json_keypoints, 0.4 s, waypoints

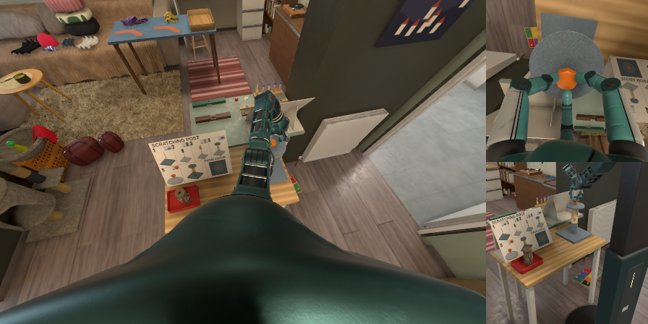R 590 -177 314, 2 1 -100, 22 97 1, 29, tips 0 -24 152, 20 12 152, -19 11 151. Base. Camera 92 -2 971, 50 -2 -87, -4 -100 0
{"arm": {"points": [588.4, -177.4, 434.3, 584.8, -200.6, 314.1, 595.8, -152.7, 314.6], "thumb": [0.0, -23.6, 152.5], "index": [20.2, 11.7, 152.3], "middle": [-18.8, 10.9, 151.3]}, "base": [0.0, 0.0, 0.000]}

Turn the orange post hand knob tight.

{"arm": {"points": [590.5, -177.4, 439.4, 581.2, -200.8, 319.4, 599.3, -153.8, 319.4], "thumb": [0.0, -22.9, 152.4], "index": [20.8, 11.6, 152.8], "middle": [-22.1, 12.0, 153.9]}}
